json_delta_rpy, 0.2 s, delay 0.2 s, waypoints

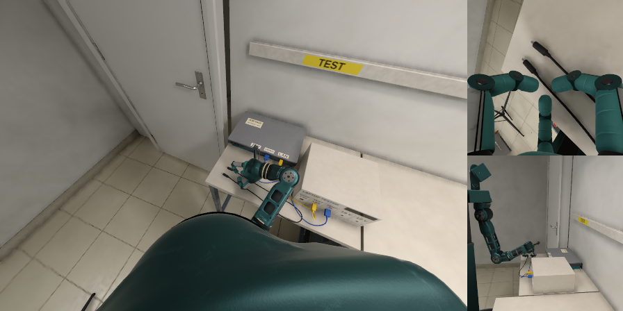R 410 -140 843, 42 41 -81, -58 -57 -59, 20, tips 0 -18 136, 16 9 136, -16 9 136. Base. Head -17 55. Camera 99 -22 1467, 55 -17 -82, -30 -96 0

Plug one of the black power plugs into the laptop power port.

{"arm": {"position": {"x": 5.4, "y": 1.5, "z": -1.8}, "rotation": {"roll": 0.0, "pitch": 0.2, "yaw": -0.4}, "thumb": {"thumb_x": 0.0, "thumb_y": -0.6, "thumb_z": -0.7}, "index": {"index_x": 0.2, "index_y": -0.1, "index_z": -0.1}, "middle": {"middle_x": -0.3, "middle_y": 0.0, "middle_z": 0.2}}, "head": {"pan": 0.2, "tilt": -0.1}}
